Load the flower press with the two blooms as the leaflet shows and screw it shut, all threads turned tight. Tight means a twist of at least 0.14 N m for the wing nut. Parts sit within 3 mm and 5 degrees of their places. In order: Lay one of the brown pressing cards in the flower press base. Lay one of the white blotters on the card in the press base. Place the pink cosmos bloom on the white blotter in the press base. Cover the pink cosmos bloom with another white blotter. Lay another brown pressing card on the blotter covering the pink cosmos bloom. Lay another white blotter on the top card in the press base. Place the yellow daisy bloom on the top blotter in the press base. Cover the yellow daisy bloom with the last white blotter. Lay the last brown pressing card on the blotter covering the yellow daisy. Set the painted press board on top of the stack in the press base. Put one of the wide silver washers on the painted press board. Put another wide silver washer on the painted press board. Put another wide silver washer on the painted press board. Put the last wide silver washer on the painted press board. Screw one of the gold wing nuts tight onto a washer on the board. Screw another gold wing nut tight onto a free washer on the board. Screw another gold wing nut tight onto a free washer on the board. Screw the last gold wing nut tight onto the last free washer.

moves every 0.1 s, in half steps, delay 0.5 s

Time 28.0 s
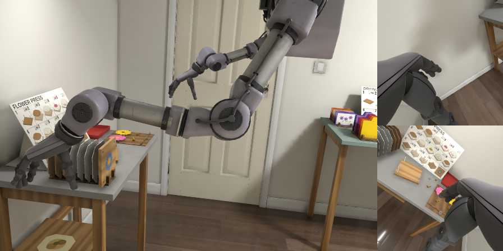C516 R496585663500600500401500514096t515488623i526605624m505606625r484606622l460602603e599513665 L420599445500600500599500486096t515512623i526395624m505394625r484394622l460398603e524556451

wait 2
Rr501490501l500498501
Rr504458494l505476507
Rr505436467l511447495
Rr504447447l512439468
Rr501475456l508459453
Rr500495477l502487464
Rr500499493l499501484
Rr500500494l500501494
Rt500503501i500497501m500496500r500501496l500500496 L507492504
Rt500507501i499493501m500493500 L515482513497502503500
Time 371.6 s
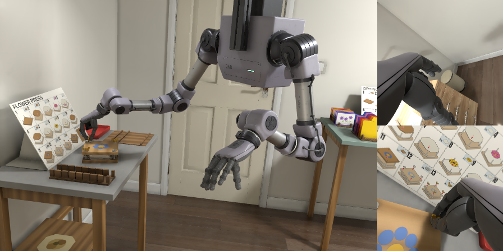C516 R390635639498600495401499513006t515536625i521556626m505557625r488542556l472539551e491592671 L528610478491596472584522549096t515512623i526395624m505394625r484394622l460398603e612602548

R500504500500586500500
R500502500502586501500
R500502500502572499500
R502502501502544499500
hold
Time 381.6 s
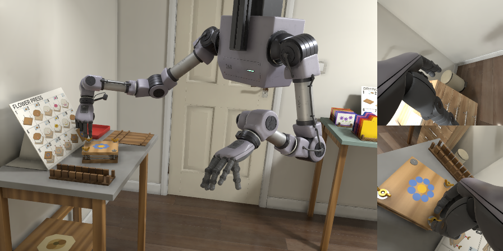C516 R391631639498598520510520403014t515532624i522561625m505561626r489540566l473537559e465575665 L528610478491596472584522549096t515512623i526395624m505394625r484394622l460398603e612602548

R502514499500510500500
R502526499501524498500
R501526498501550498500
R497514497502576501500
R496504499501594502500
R496502499499604502500t500501500
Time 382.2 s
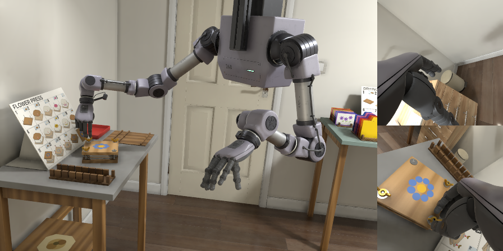C516 R391631639498598520510520402014t515532624i522561625m505561626r489540566l473537559e465575665 L528610478491596472584522549096t515512623i526395624m505394625r484394622l460398603e612602548

R494502500499604502500
R494502500500606500500
R494502500500610500500
R495502503500614500500t500502500
R495502503499612502500
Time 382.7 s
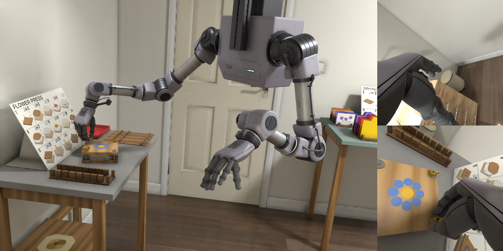C516 R391635639508598519461521410015t515531624i522561625m505561626r489540566l473537559e472580670 L528610478491596472584522549096t515512623i526395624m505394625r484394622l460398603e612602548

R496502505502612501500
R496502505502614501500m500500499
R498502506502612501500
R500502506502614501500
R500500506501612498500m500499500
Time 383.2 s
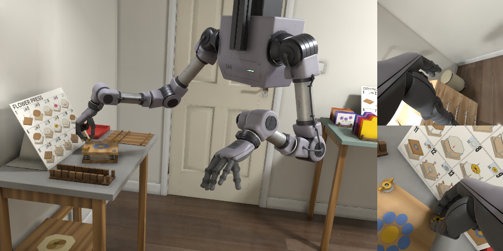C516 R389635638520598502403520490015t515532625i522561625m505562626r489540566l473537559e480587668 L528610478491596472584522549096t515512623i526395624m505394625r484394622l460398603e612602548

R501500504501612498500t501503499
R503500505501610498500t502503499
R503500503502600499500
R503498503502576499500
R501488502501518498500
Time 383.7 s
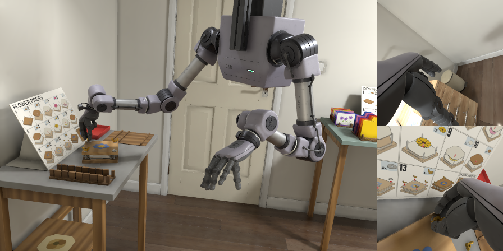C516 R389635639512598484440520578015t514531625i522561625m505562625r489540566l473537559e478589652 L529610478491596472584522549096t515512623i526395624m505394625r484394622l460398603e612602548

R498480499499454498500
R499480498501410498500
R497486495500396500500t500499500
R498492493498390499500
R500496494498388499500
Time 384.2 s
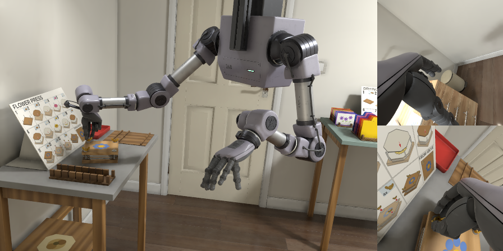C516 R389635640497598481515519597014t515532624i522561625m505562625r489540566l473537559e468581639 L528610478491596472584522549096t515512623i526395624m505394625r484394622l460398603e612602548

R502500494500386500500t499499500
R502502492500388500500
R502500492498390499500
R504500495498390499500
R505500497499390498500
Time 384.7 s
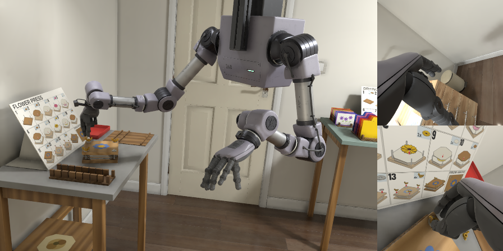C516 R388631639511598484447520582013t516533624i522561625m505561625r489540566l473537559e476587649 L528610478491596472584522549096t515512623i526395624m505394625r484394622l460398603e612602548

R505500495499388498500
R503498497496392499500
R504500499496394499500
R506500502497396497500
R506500500499392498500
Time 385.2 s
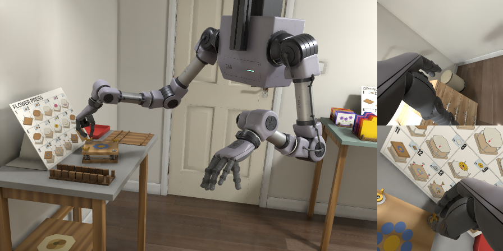C516 R390631638519598504403520490014t515532624i522561625m505561625r489540566l473537559e481588666 L528610478491596472584522549096t515512623i526395624m505394625r484394622l460398603e612602548

R504498501499392498500
R504498501499400498500
R504498501498434499500
hold
R502502501501496498500
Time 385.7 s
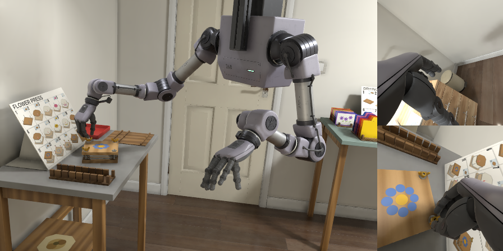C516 R391631639509598519453521414014t515532624i522561625m505561625r489540566l473537559e474581673 L529610478491596472585522549096t515512623i526395624m505394625r484394622l460398603e612602548

hold
R498500499
R499502502500502500500
R499512502500510500500
R498522499499524502500
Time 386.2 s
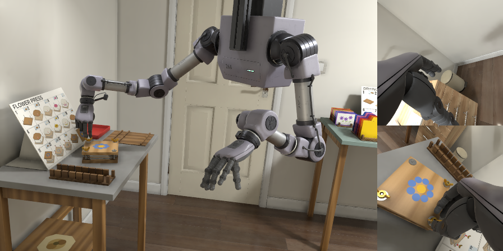C516 R391631639498598520508520402014t515532624i522561625m505561625r489540566l473537559e466576666 L528610478491596472584522549096t515512623i526395624m505394625r484394622l460398603e612602548

R496522499499552502500
R496514499500578500500
R496504499500594500500
R494502498500600500500i500501500
R494502500499604502500t501504499i500499500m500498499r500500499
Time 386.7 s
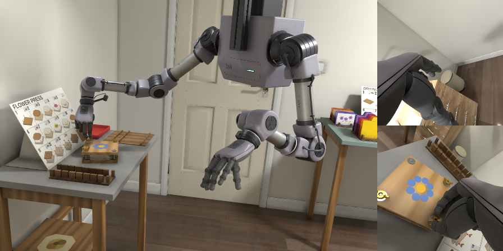C516 R391633639500598520504520402014t515532624i522561625m505561625r489540566l473537559e466576665 L528610478491596472584522549096t515512623i526395624m505394625r484394622l460398603e612602548

R494502500499608502500t501509498i500497499m500496498r500500497l500500497
R496502501500608500500t501511497i500495499m500495498
R496500501500610500500t501509498r500500497
R493500502500614500500t501505499m500496499r500500497l500500498
R495500503500612500500t501501500i500500501m500498500l500500498
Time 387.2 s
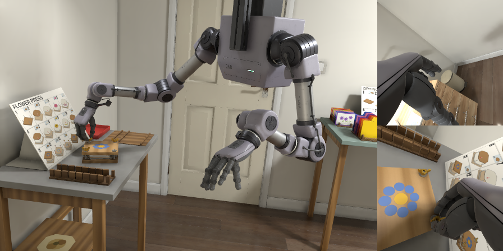C516 R390635638513598515436520426015t515532624i522561625m505562625r489540566l473537559e474581671 L528610478491596472584522549096t515512623i526395624m505394625r484394622l460398603e612602548

R497502503500610500500t501498501r500500497l500500498
R499502504502614501500t501497501i500501500r500501498l500501498
R501502502502612499500t501497501i500501500m500499500l500501499
R504502501501612498500t501497501r500501501l500501500
R504502501501612498500r500500502l500500502
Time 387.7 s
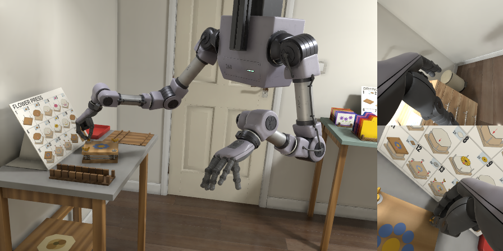C516 R389635639520598497403520511001t514541622i521557624m505558624r489540561l473537556e481588665 L528610478491596472584522549096t515512623i526395624m505394625r484394622l460398603e612602548

R504502501501610498500t502496501r500499503
R504502499501600498500i500501500m500500501r500499503l500500503
R503500497501576498500
R501492496501516498500r500500502l500500502
R498484493501454498500r500500502
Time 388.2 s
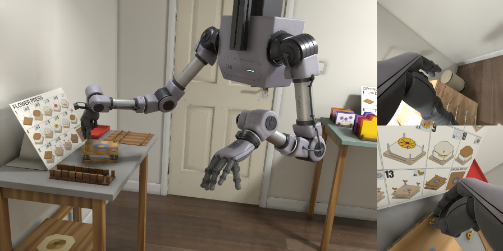C516 R388635640508598482456520588004t513539623i521558625m505558625r488541559l473538554e476588649 L528610478491596472584522549096t515512623i526395624m505394625r484394622l460398603e612602548

R497482495501412498500t501497501
R497484495500394500500t500496501i500502500m500503499r500500503l500499502
R499490496498386499500i500502501m500503500r500500502
R502496494498388499500
R500500494500390500500
